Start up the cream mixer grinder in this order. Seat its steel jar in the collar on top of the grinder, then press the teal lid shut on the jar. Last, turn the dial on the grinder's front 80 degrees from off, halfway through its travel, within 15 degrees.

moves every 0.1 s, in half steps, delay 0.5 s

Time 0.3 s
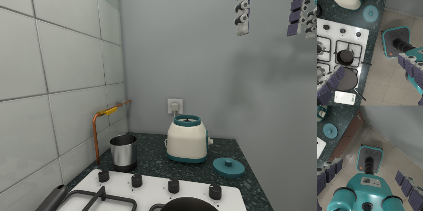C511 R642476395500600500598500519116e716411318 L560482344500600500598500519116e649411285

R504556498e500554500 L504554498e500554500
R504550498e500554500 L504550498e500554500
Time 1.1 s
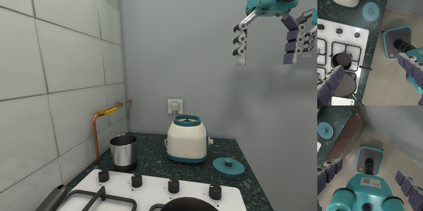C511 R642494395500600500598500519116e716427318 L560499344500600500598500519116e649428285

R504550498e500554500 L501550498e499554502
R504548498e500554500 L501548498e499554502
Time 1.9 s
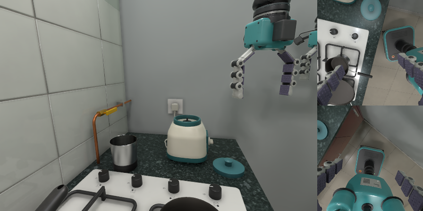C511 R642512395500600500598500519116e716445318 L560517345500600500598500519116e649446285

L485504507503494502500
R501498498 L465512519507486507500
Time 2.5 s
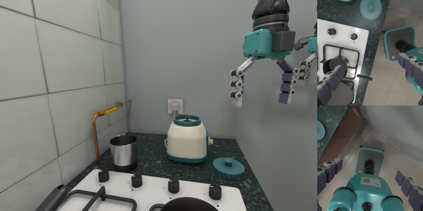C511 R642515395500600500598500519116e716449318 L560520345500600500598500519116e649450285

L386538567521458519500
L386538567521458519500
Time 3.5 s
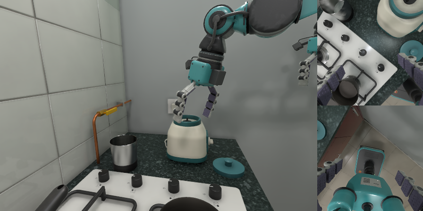C511 R642515395500600500598500519116e716449318 L519535368475595517575508565116e621450303

L388542563521462519500
L397548557517466517500
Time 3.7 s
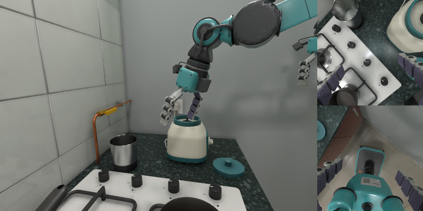C511 R642515395500600500598500519116e716449318 L509539374468593519566507575116e614452308

L419548543511476512500
L445544527
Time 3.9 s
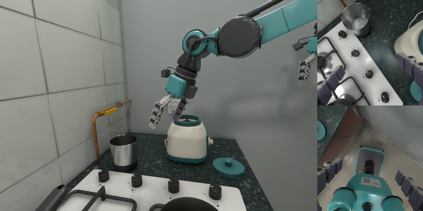C511 R642515395500600500598500519116e717449318 L499543380461590520556506583116e608455313

L470528511
hold
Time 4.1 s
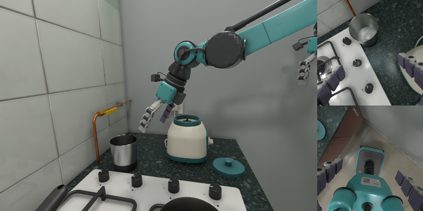C511 R642515395500600500598500519116e717449318 L489546385454586520545504589116e601459318

L498500499502500501500
hold
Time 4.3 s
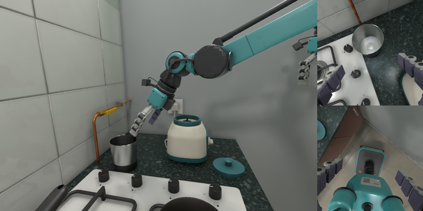C511 R642515395500600500598500519116e717449318 L481551390448583519536501593116e595464322

hold
hold
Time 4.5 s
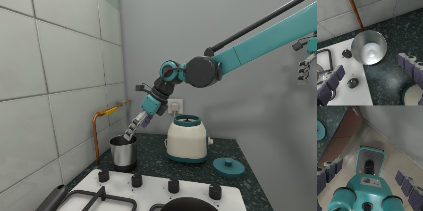C511 R641515395500600500598500519116e717449318 L476555393446582518533501594116e592467324

hold
hold
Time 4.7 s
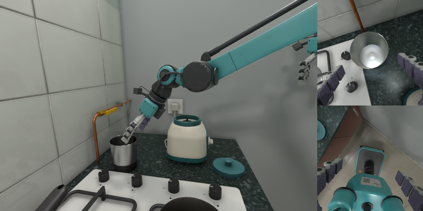C511 R642515395500600500598500519116e717449318 L475556393446582518533501594116e591467325

L504492498
L505490496
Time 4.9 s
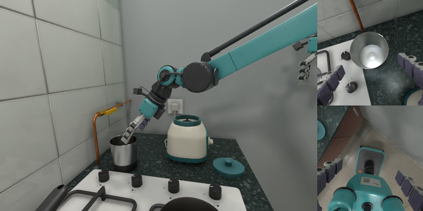C511 R642515395500600500598500519116e717449318 L475556393446582519533500594116e591467325

hold
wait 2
L500500500
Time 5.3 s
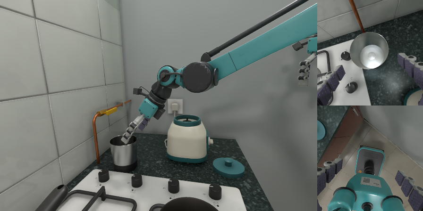C511 R642515395500600500598500519116e717449318 L475556393446582519533500594116e591467325

L492512502
L481528506
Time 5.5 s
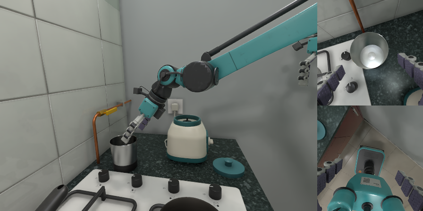C511 R642515395500600500598500519116e717449318 L475555393446582519533500594116e592467324

L469546510
L461556514
L462556513
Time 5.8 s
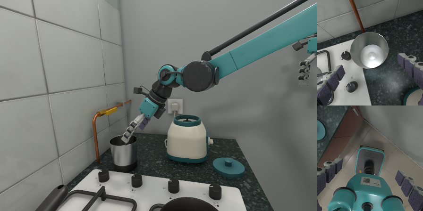C511 R642515395500600500598500519116e717449318 L475555392446582519533500594116e592467324

L466550510
L473540508
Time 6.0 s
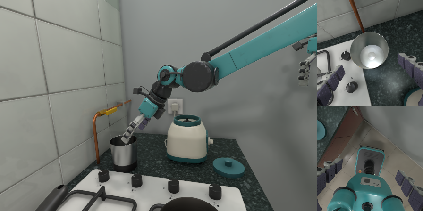C511 R642515395500600500598500519116e717449318 L474557393446582519533500594116e590468325

L478532507
L488520504
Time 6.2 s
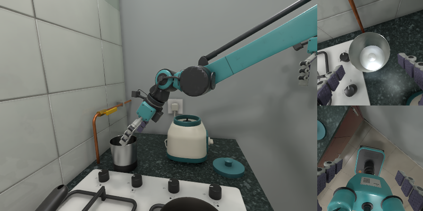C511 R642515395500600500598500519116e717449318 L471561394446582519533500594116e587472327

L494508501
hold
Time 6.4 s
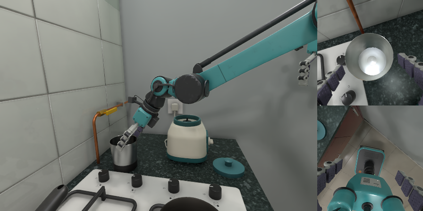C511 R641515395500600500598500519116e717449318 L468566395446582519533500594116e583475329

L501496498500500500460
L501496498500500500460
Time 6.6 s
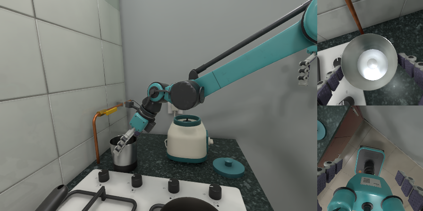C511 R642515395500600500598500519116e717449318 L465570396446582519533500594116e581478330

L503496499500500500460
L503496499500500500460
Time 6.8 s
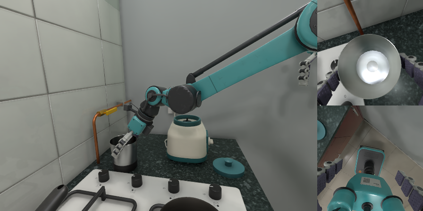C511 R642515395500600500598500519116e717449318 L464572396446582519533500594116e580479331

L503496499500500500490
L501496498500500500490
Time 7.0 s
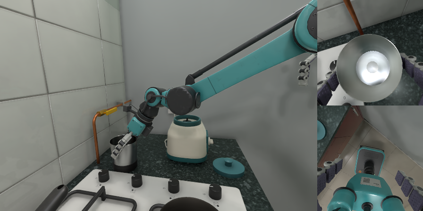C511 R642515395500600500598500519116e717449318 L464572396446582519533500594116e580480331

L501496498500500500490
hold
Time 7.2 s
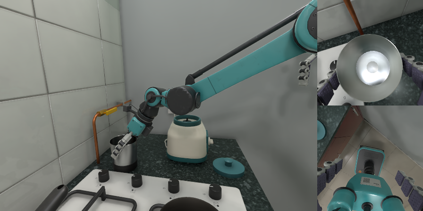C511 R642515395500600500598500519116e717449318 L464572396446582519533500594099e580480331

hold
hold
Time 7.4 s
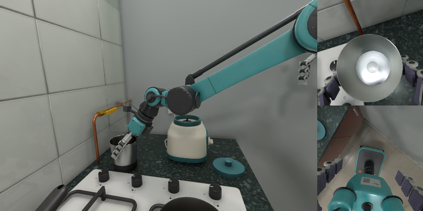C511 R642515395500600500598500519116e717449318 L464572396446582519533500594099e580480331

hold
L504478501
L509460504500498500500
L533440516500494500500
L558426528500490500500
L577410536502490501500
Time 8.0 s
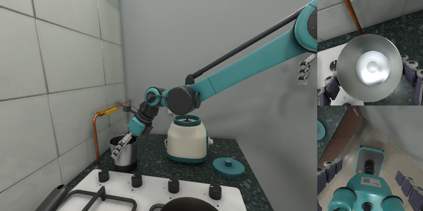C511 R642515395500600500598500519116e717449318 L464572397446582519533500594099e580480331

L583398538500490500500
L583392535500490500500
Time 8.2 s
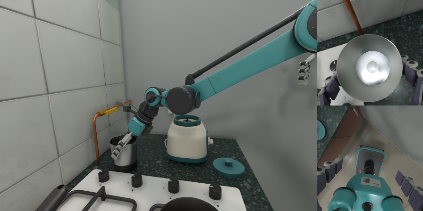C511 R641515395500600500598500519116e717449318 L464571397446582519533500594099e580479331

L583388535500490500500
L581386534502488501500
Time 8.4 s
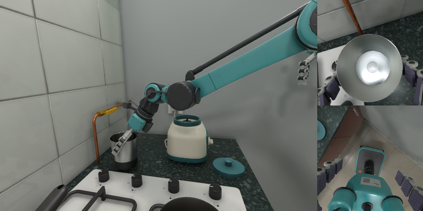C511 R641515395500600500598500519116e717449318 L466567398446582518531500595099e584476331

L584386534501488503500
L586390533501488503500
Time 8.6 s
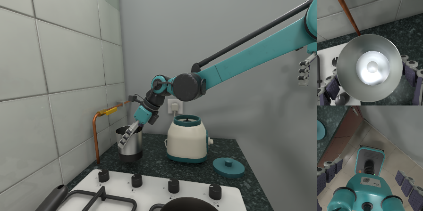C511 R642515395500600500598500519116e717449318 L473559402445582516528500596099e589471330

L592394532500490500500
L600402528500490500500
